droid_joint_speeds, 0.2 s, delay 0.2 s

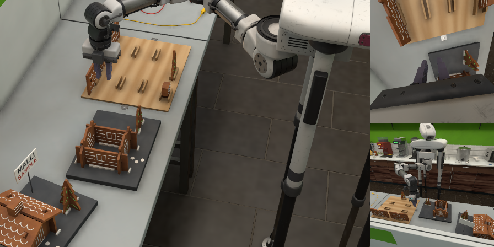R joints 45 100 -89 95 -79 90 -41, 771 33 143, -1 1 -100, -100 -2 1, 24. Torso joints 673. Base. Camera 194 1468 1383, 15 -71 -69, -97 -23 3

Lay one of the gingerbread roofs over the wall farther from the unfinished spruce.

[0.02, -0.06, -0.07, -0.60, -0.07, 0.03, -0.62, 0.78, 0.000, 0.000, 0.000, 0.00]
